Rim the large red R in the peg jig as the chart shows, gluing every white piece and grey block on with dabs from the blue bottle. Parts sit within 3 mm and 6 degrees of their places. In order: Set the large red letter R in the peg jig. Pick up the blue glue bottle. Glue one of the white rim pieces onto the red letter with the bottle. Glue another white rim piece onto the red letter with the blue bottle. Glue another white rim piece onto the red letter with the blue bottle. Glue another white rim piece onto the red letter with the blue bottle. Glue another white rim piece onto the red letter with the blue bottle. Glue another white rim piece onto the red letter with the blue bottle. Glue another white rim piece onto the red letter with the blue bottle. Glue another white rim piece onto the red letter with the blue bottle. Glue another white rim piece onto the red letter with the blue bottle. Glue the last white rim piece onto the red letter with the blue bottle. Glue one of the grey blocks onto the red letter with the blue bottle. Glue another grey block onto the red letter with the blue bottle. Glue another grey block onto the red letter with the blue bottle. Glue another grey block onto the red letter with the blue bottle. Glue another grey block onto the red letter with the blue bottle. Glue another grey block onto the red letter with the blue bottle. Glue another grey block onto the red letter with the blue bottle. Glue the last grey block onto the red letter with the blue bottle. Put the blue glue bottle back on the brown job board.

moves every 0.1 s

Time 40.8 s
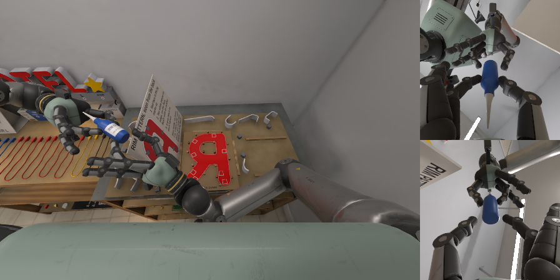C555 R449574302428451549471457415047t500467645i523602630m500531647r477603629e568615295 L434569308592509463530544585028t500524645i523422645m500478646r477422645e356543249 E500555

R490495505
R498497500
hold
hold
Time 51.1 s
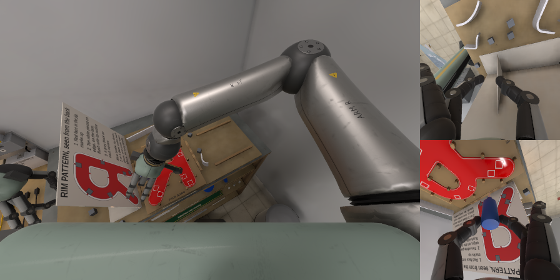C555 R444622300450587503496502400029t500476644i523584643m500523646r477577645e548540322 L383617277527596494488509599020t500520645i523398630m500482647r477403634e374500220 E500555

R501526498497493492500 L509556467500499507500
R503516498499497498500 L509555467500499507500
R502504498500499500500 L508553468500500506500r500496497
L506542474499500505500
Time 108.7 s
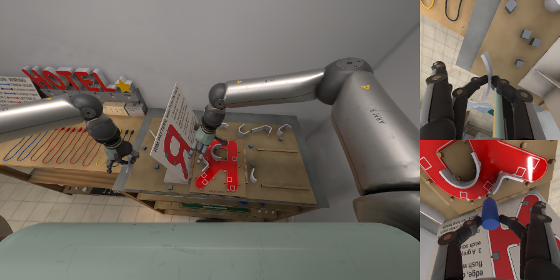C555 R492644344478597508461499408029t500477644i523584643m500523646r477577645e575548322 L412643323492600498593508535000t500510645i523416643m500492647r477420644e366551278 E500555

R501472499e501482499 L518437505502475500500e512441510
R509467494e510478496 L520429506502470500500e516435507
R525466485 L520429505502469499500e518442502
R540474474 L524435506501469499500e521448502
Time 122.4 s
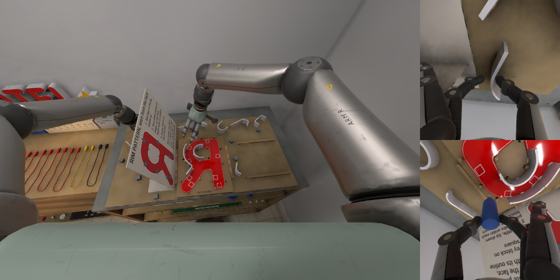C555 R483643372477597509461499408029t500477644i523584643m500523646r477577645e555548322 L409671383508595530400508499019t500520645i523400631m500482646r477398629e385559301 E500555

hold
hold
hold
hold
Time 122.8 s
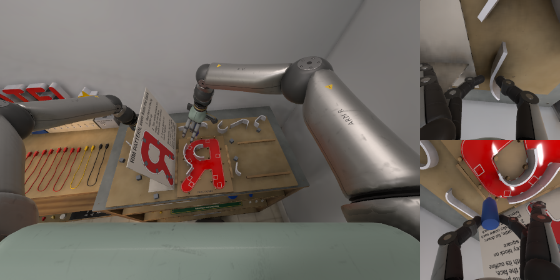C555 R483642372477597509461499408029t500477644i523584643m500523646r477577645e555548323 L409671383508595530400508499019t500520645i523400631m500482646r477398629e385559301 E500555

R502499499
R501501498 Lt500496500i500498498m500503500
R500504498 Lt500494500m500504500
R499506498 Lm500504500
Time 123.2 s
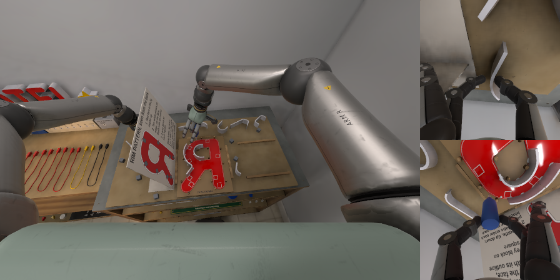C555 R483644372477597509461499408029t500477644i523584643m500523646r477577645e555549323 L409671383508595530400508499013t500516645i523400632m500485646r477398629e385559301 E500555

R500507498 Lt500494500m500505500
R501502498 Lt500494500i500497497m500505500
R502492499 Lt500494500m500505500
R508484500 Lt500494500m500505500
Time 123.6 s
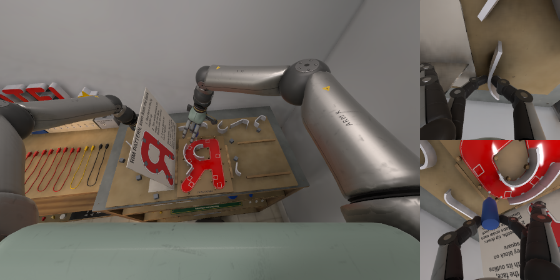C555 R483643372477597509461499408029t500477644i523584643m500523646r477577645e555550322 L409671383508595530400508499003t500510645i523401632m500490647r477398629e385559301 E500555

R518482502500501500500 Lt500499500m500502500
R525489503e516490500 Lt500497498i500497497m500505497
R527504503 Lt500494497i500501500m500510495r500504503
R521509503 Li500504503r500508506
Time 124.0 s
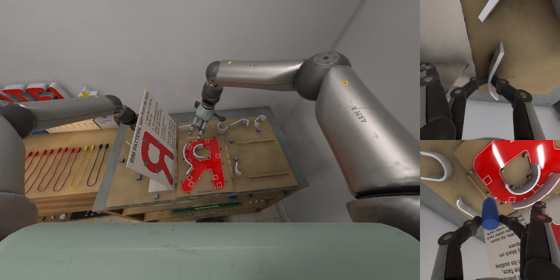C555 R493642374477597509460499408029t500477644i523584643m500523646r477577645e562546323 L409671383508595530400508499001t500510645i523404634m500491646r477400631e385559301 E500555

R510506500 Lt500493497i500505504
Li500504503r500506505
Li500503502r500507504
Lr500507504
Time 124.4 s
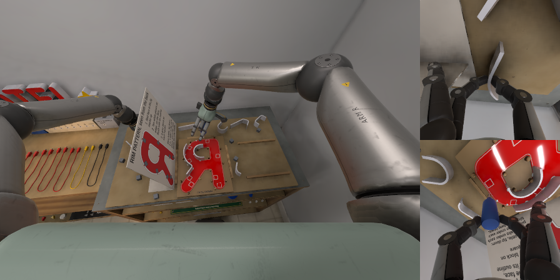C555 R494643374477597509460499408029t500477644i523584643m500523646r477577645e564547323 L409671383508595530400508499001t500509645i523411640m500491646r477409638e385559301 E500555

Lr500507504
Li500499499r500507504
hold
Lr500507503
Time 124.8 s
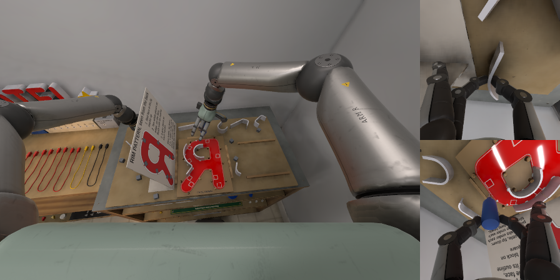C555 R494643374477597509460499408029t500477644i523584643m500523646r477577645e564547323 L409671383508595530400508499001t500509645i523415642m500491646r477416642e385559301 E500555

Lr500506503
hold
hold
R501502498 L501485499
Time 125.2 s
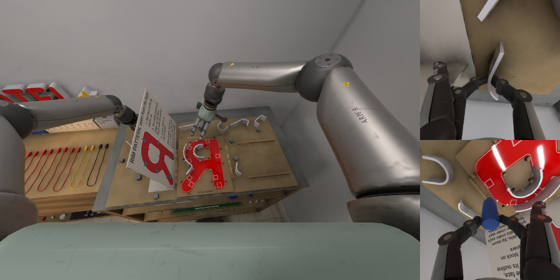C555 R494643374477597509460499408029t500477644i523584643m500523646r477577645e564547323 L409670383508595529400508499001t500509645i523416643m500491646r477421644e385559301 E500555

R500505498 L501471499
R500506498 L501460498499499500500
R501505498 L500453496499498500500
R501497498 L498447491497495499500
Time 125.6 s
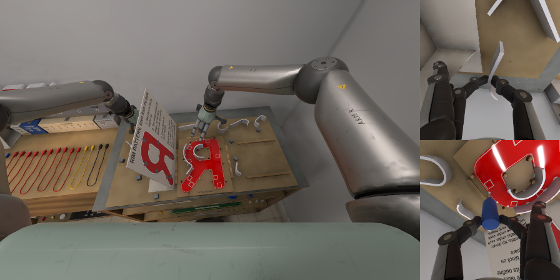C555 R494645373477597509460499408029t500477644i523584643m500523646r477577645e563549323 L409652382507595529400509497001t500509645i523416643m500491646r477422645e381551298 E500555

R501487498 L494444485494491499500e493473492
R501477499 L492442480492488499500e495471492
R504472498 L490439476491486499500e496471491
R514468492502502504500 L489440474491485499500e497474491
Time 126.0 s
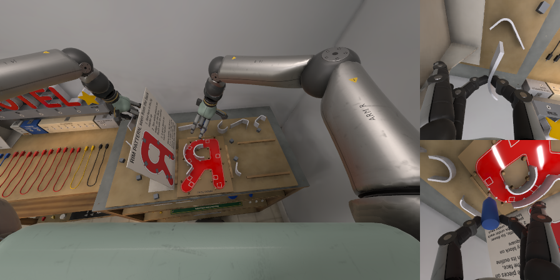C555 R494635373476597509460499408029t500477644i523584643m500523646r477577645e565544322 L404627374505598519403509478001t500509645i523416643m500491646r477422645e377539292 E500555

R527468485505505508500 L489439474490484499500e501470493
R542482479508507511500e576495482 L492441474490484500500e507462495
R551496473509508515500e587508471 L495441475491484501500e513454495
R554504469509509517500e588520459 L507443477491480501500e521451498
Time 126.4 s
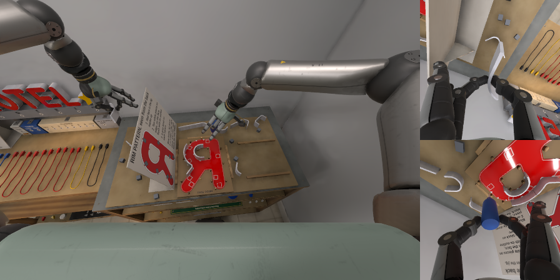C555 R511630364461589524450501413029t500477644i523584643m500523646r477577645e597542314 L401602363502600508411505455001t500509645i523416643m500491646r477422645e377523287 E500555

R554507468509509517500e583526447 L521445481492475501500e530450503
R545507473508507515500e565523449 L540459489494473501500e535459510
R532504480505505511500e543517459 L556477496496473500500e537473517
R516502490502503506500 L564491503498475500500e538483522
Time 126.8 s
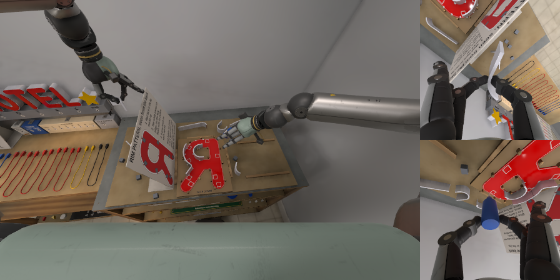C555 R527632354448577537441499419029t500477644i523584643m500523646r477577645e624551294 L419587360500600500435500424001t500509645i523416643m500491646r477422645e388506290 E500555

R505501497501501502500 L564498507499477500500e538491525
L565502508500478500500e538497526
L564504507501478500500e540496523
L563512506501477501500e544502525
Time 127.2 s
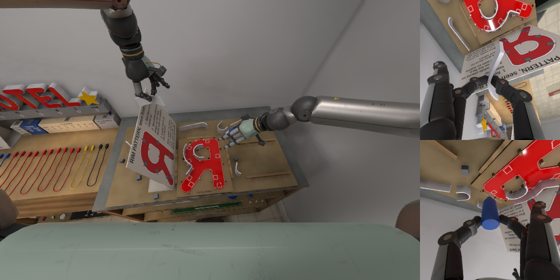C555 R528632353447576538441499419029t500477644i523584643m500523646r477577645e627552291 L448589363499600500464499407001t500509645i523416643m500491646r477422645e406503299 E500555

L559523506501477502500e545513529
L550538506501478504500e545523531
R499499500 L539549508501479506500
L528558507501481507500
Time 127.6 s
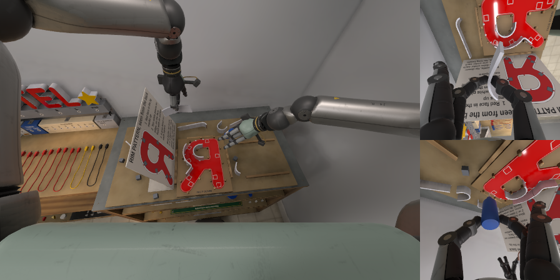C555 R527632354447576538441499419029t500477644i523584643m500523646r477577645e626552291 L468608366491600498496498400001t500509645i523416643m500491646r477422645e424511312 E500555

L521562507502484508500
L517562506503485508500
L518563505503485509500
L517560505504485509500
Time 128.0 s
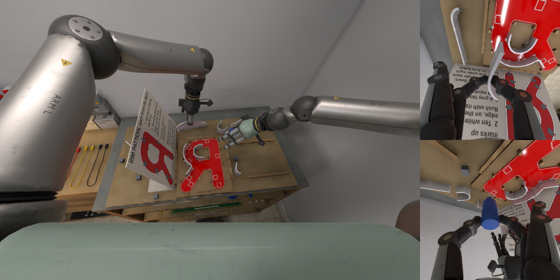C555 R528632353447576537441499419029t500477644i523584643m500523646r477577645e626552291 L477636369478598497520501402001t500509645i523416643m500491646r477422645e444531321 E500555

L517559505504486508500
L513548505503489506500
L509533504503493505500
L503516501503496503500
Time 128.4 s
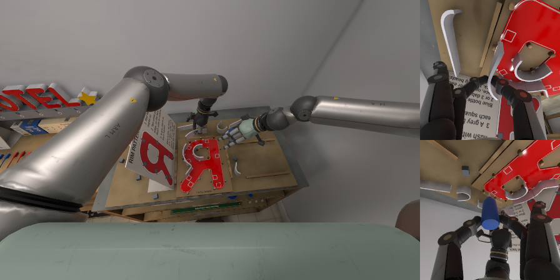C555 R527632353447576537441499419029t500477644i523584643m500523646r477577645e626552291 L483655371470595496534507406001t500509645i523416643m500491646r477422645e463552320 E500555

L499504498
L497499498
hold
hold
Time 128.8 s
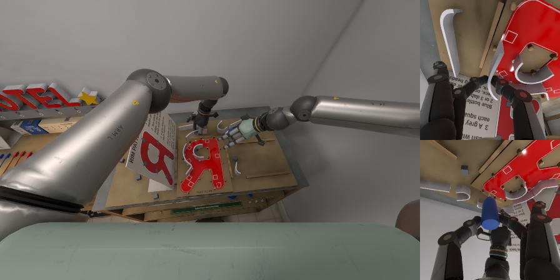C555 R527632354447576537441499419029t500477644i523584643m500523646r477577645e626552291 L483655371469595497535508407001t500509645i523416643m500491646r477422645e464553320 E500555

hold
hold
hold
R498499498 L497499497
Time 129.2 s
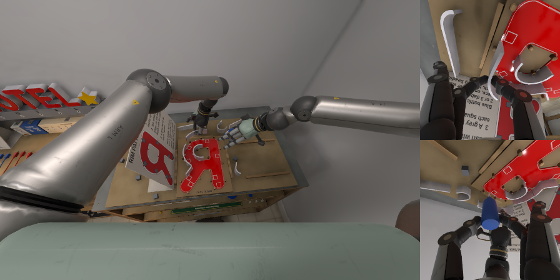C555 R527632353447576537441499419029t500477644i523584643m500523646r477577645e626552291 L482655371469595497535508407001t500509645i523416643m500491646r477422645e464553320 E500555

R497499499 L496499497
R497499499
hold
hold
hold
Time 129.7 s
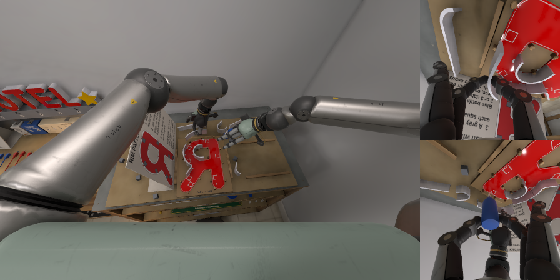C555 R527632354447576537441499419029t500477644i523584643m500523646r477577645e626552291 L482655371469595497535508407001t500509645i523416643m500491646r477422645e463553320 E500555

L499508496498501499500
L500516495496502498500
L499517495e508523496
L498515496e505521496
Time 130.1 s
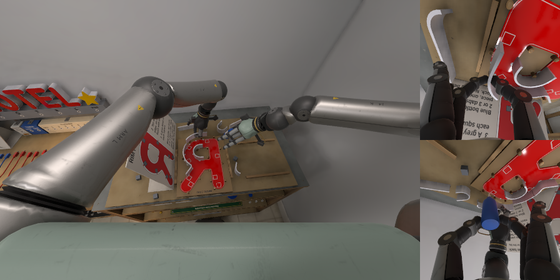C555 R527632354447576537441499419029t500477644i523584643m500523646r477577645e626552292 L482660370471596494533504406001t500509645i523416643m500491646r477422645e465559319 E500555

L497515496e505518496
L498513497e509516495
L499511497500501500500
L499508497
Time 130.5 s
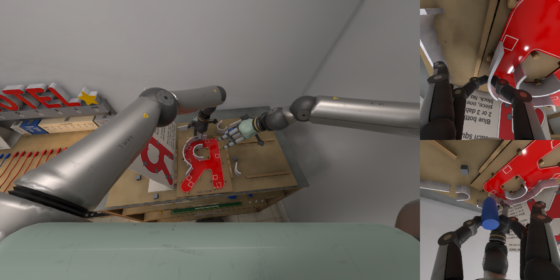C555 R527632353447576537441499419029t500477644i523584643m500523646r477577645e626552291 L482667370471596494533504406001t500509645i523416643m500491646r477422645e467565318 E500555

L498504498
hold
hold
hold
hold
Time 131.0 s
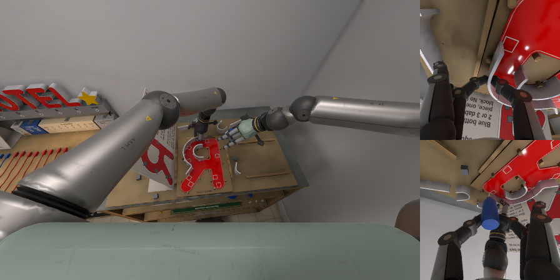C555 R527632354447576537441499419029t500477644i523584643m500523646r477577645e626552292 L482668370471596494532504405001t500509645i523416643m500491646r477422645e468566317 E500555

L498498497
L498497497
L498497497
hold
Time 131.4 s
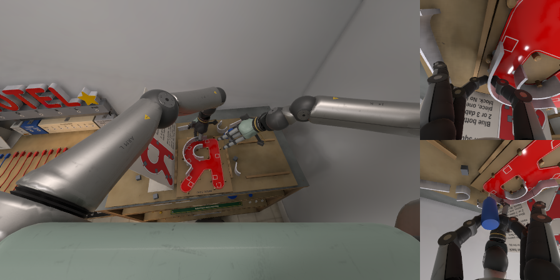C555 R527632353447576537441499419029t500477644i523584643m500523646r477577645e626552291 L482668370471596494532504405001t500509645i523416643m500491646r477422645e467565318 E500555

L498500498
L498501498
L499501497
hold
hold
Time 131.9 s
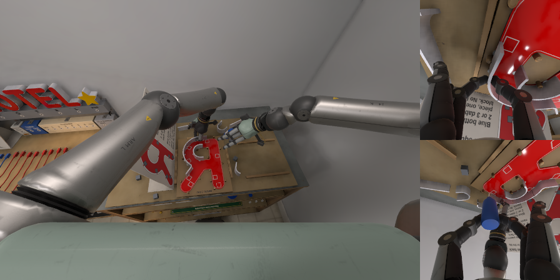C555 R527632354447576537441499419029t500477644i523584643m500523646r477577645e626552292 L482668370471596494532504405000t500509645i523416643m500491646r477422645e468566317 E500555

L498501497t500495498i500497498m500507498
Lt500498499i500499499m500502499
Lt500501500i500499500m500499500
hold
Lt500502500i500498499
Lm500499500
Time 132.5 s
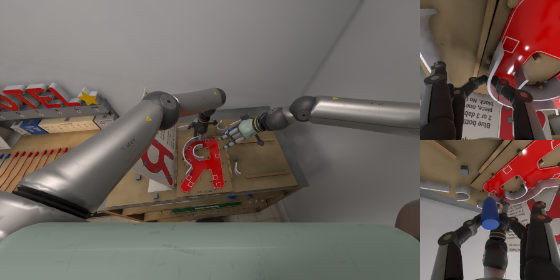C555 R527632354447576537441499419029t500477644i523584643m500523646r477577645e626552292 L482669370471596494532504405004t500510645i523416643m500489646r477422645e467566317 E500555

Lt500505500i500496498m500497500r500496498
L498495497t500508500i500492495m500493500r500489494
L498484497i500493496m500494500r500483491
R497499499499500499500 L498473498i500489492m500497500r500484490
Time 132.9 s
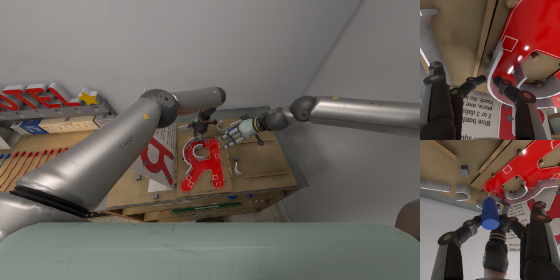C555 R527632353447576537441499419029t500477644i523584643m500523646r477577645e626552292 L482666369471596494532504405015t500516645i523411640m500484646r477412640e466564318 E500555

R490499498494502494500 L495460497499504498500i500493495r500488491
R482499498488505488500 L492451495497509497500i500492494r500496496
R473501500484509481500e440489551 L485448494496517495500i500494495r500492493e462453507
R467505499481511476500e421501556 L482448493494525492500e458449502
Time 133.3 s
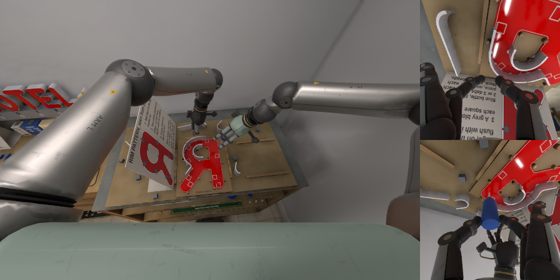C555 R521633354463589528435497424029t500477644i523584643m500523646r477577645e610547305 L479646369474597496518501402018t500519645i523402633m500483646r477404635e451546322 E500555

R473513497485509481500e433510540 L479445492493531491500i500496496e457445495
R486521496493505490500e462514519 L478441491493536490500r500496496e456446489
R499518497498502497500 L479439489494539490500i500497497r500496497e453451483
R503507497 L479439489496540490500e456457479
